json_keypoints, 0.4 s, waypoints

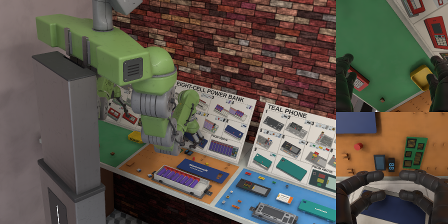R 532 99 35, 13 5 -99, -36 93 0, 22, tips 18 -19 131, 18 19 131, -18 19 130, -18 -19 130. L 338 456 111, 0 0 -100, 92 -39 0, 126, tips 18 74 147, 18 -74 147, -18 -74 147, -18 74 147. Base. Camera -628 -1095 1029, 58 68 -45, 77 -64 4
{"right": {"points": [516.9, 93.1, 153.9, 539.8, 79.1, 35.1, 524.9, 118.3, 35.0], "thumb": [18.4, -19.2, 130.8], "index": [18.4, 18.6, 130.5], "middle": [-18.4, 18.6, 130.4], "ring": [-18.4, -18.6, 130.5]}, "left": {"points": [338.4, 456.6, 230.6, 405.3, 427.7, 110.5, 270.6, 484.4, 110.7], "thumb": [18.4, 74.0, 146.6], "index": [18.4, -74.1, 146.5], "middle": [-18.4, -74.1, 146.5], "ring": [-18.4, 74.1, 146.5]}, "base": [0.0, 0.0, 0.000]}

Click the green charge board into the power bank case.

{"right": {"points": [513.8, 89.1, 153.1, 542.7, 85.1, 34.3, 507.6, 118.0, 34.4], "thumb": [18.4, -22.1, 130.7], "index": [18.4, 22.1, 130.5], "middle": [-18.4, 22.1, 130.3], "ring": [-18.4, -21.6, 130.4]}, "left": {"points": [338.3, 456.4, 230.7, 405.2, 427.5, 110.6, 270.5, 484.2, 110.8]}, "base": [0.1, 0.0, 0.000]}
